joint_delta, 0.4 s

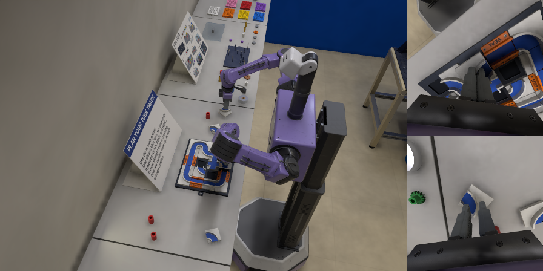R joints 141 90 31 127 -64 -101 56, 380 -357 59, 0 0 -100, -21 98 0, 18. L joints 128 20 53 131 -56 -61 66, 313 50 66, 0 0 -100, 69 72 0, 6. Torso joints 697. Base. Camera 237 1170 1425, 12 -68 -73, -98 -20 3

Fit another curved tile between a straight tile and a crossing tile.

R473476478491456568479500 L486485484500460523510494 B500500500
